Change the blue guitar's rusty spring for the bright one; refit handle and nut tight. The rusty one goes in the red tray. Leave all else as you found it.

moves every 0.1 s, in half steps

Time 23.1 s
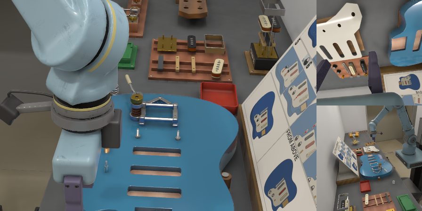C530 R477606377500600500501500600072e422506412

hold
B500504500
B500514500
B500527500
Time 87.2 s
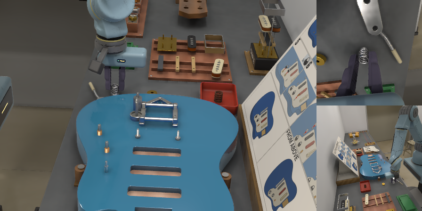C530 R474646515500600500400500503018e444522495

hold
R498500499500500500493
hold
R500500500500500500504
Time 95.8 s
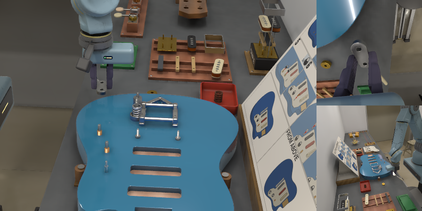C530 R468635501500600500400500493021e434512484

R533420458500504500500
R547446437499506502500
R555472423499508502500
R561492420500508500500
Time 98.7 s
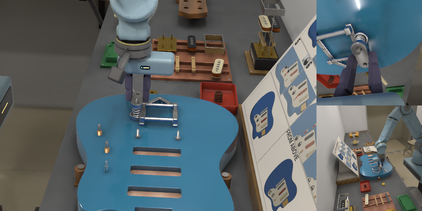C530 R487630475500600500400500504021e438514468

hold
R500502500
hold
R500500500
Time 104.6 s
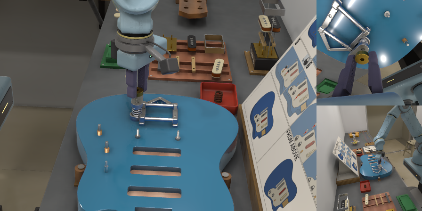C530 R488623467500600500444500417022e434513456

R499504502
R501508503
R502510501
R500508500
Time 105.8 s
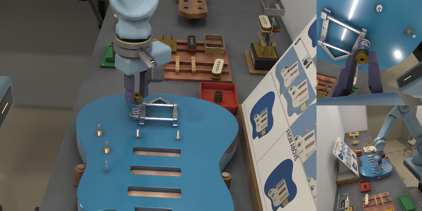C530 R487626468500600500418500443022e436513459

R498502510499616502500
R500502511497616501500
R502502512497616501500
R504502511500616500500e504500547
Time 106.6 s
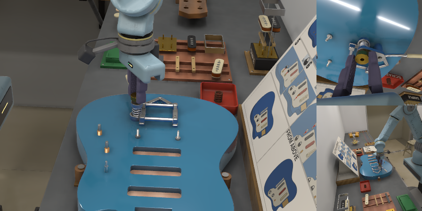C530 R489626473500600500459500591022e436513477

R513502501500616500500
R512502498499614502500
R511502496499616502500
R511502496498616499500
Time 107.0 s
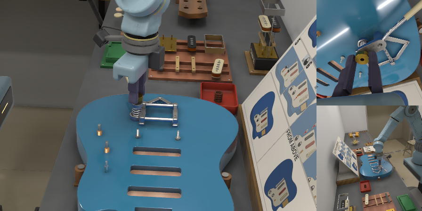C530 R491626473500600500545500589022e438515485

R509502493498616499500
R508502492499616502500
R504502491499616502500
R502502490500614500500e509520550
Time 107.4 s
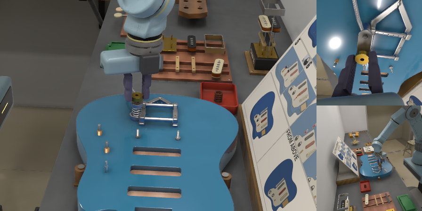C530 R493626471500600500597500523022e439518494

R500502489500618500500
R498502490498618499500
R495502491498616499500
R492502492500614500500
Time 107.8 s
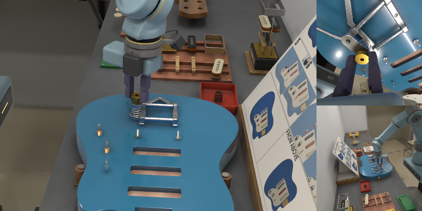C530 R492626468500600500579500439022e441523505

R492502494500616500500
R491502496500616500500
R490502498500616500500
R489500500498612499500
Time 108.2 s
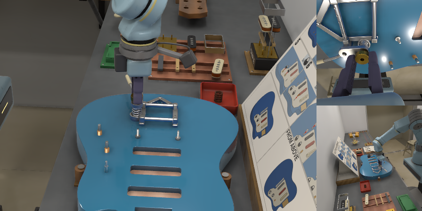C530 R490626467500600501503501400022e443531517

R493500501498592499500
R495500502500566500510
R497500501500536500506
hold
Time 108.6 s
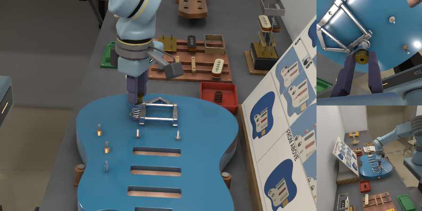C530 R489626468500600500453501412029e443537524

hold
hold
R499502502500500500500
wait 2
R502500501
R502500501500496500500
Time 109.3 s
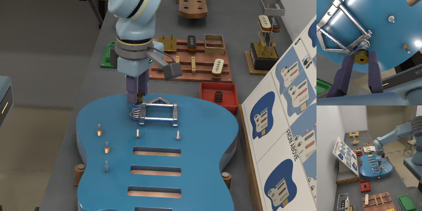C530 R488626468500600500453500412029e443538525

R503498497500474500500
R504498495500448500500
R509498495500420500500
R512498498502396501500
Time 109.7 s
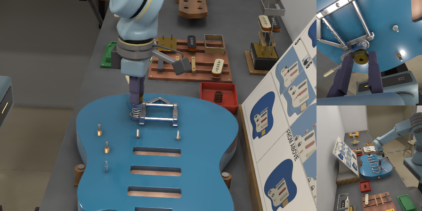C530 R489626467500600500488500401029e443533519

R513500501502386501500
R514500504500384500500
R512500507500384500500
R509498508500384500500
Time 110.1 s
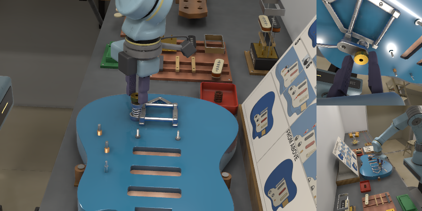C530 R492626468500600500569500427029e442524507

R507498509502386501500
R505500513502384501500
R503500514500384500500
R498500514500384500500
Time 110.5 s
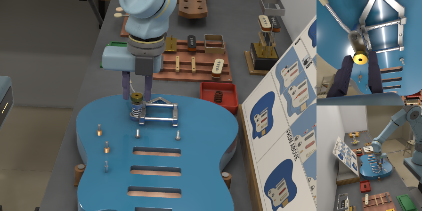C530 R493626470500600500600500507029e440519496

R494500513500386500500
R493500510502386501500
R492500509502384501500
R489500506500386500500
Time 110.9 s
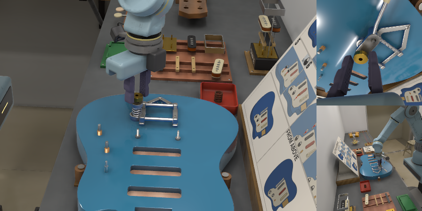C530 R492626473500600500558500581029e438516486

R487500505500386500500e489490469
R486500503500386500500e491490470
R487500499500384500500e492490464
R487498494503386499500e491492461
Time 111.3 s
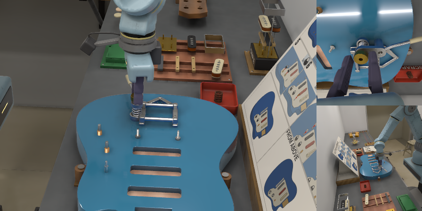C530 R489626473500600499475501597029e437513479

R488500493502384501500e493494460
R489500491500384500500e495494461
R491500490501384498500e495496461
R494500489501384498500
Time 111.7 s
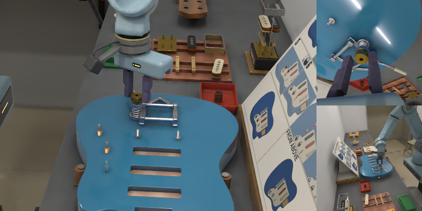C530 R487626471500600500409500541029e435512470

R499500487500386500500
R502500486502384501500
R504500486502386501500
R505500489500390500500
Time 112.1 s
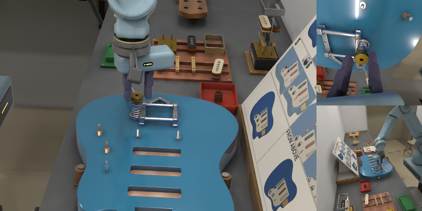C530 R487626468500600500410500457029e435513461

R507500494500408500500
R508500497500434500485
R504500500503464499500
hold
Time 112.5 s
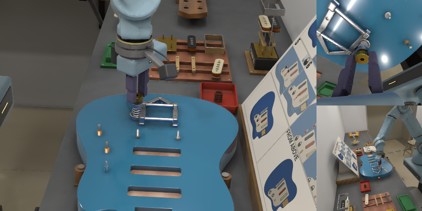C530 R488626468500600500444500417023e436514456

R500500500500500500500
hold
hold
hold
hold
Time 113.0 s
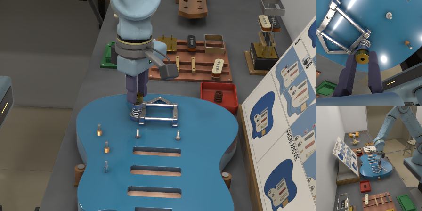C530 R488626468500600500444500417022e436514456

R497500501500526500500
R497500503500554500500
R495500507499582502500
R494500508499604502500
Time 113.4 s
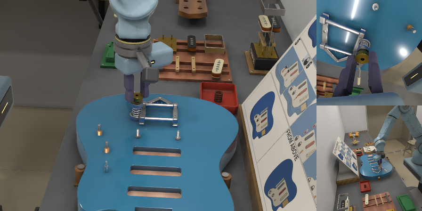C530 R487626469500600500412500453022e436513459

R497500512499614502500
R500500511499614502500
R502500512497614501500
R504500511497616501500e503500549
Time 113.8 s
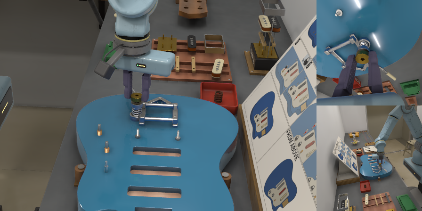C530 R487626471500600500407500537022e435512468

R507500509500616500500e504502547
R509500508500616500500
R510500507499616502500
R511500505499618502500
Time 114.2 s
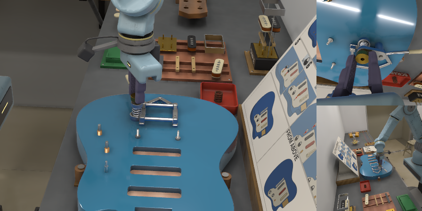C530 R489626473500600500471500596022e436513477

R512500503498616499500
R513500499498614499500
R512500497500616500500
R511500496500614500500
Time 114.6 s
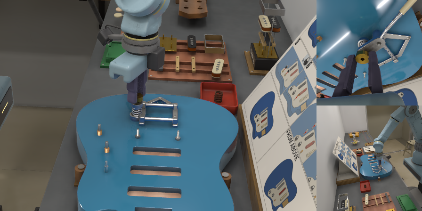C530 R491626472500600500555500583022e438515485

R509500493499614502500
R508500492499614502500
R507500490497616501500
R503500488498616499500e508522551
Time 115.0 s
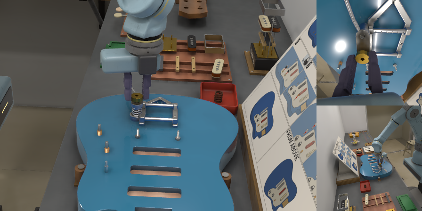C530 R493626470500600500599500511022e439518494

R500500489500614500500e508522551
R498500490500616500500e507524549
R495500491498614499500
R492500492500614500500
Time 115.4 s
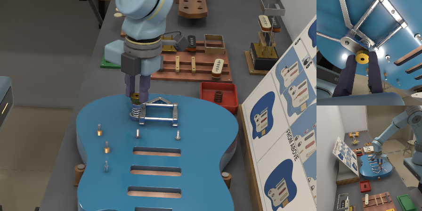C530 R492626468500600500572500431022e441523505

R492500494500616500500
R489500495500618500500
R490500498500616500500
R489500500499612502500
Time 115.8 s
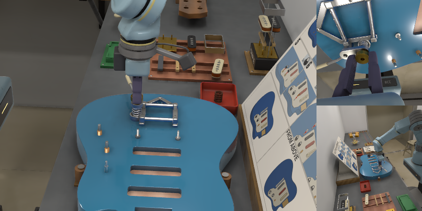C530 R490626467500600501493501400022e442531517

R491500501499592502500
R493500501498566499510
R497500501498534499506
hold
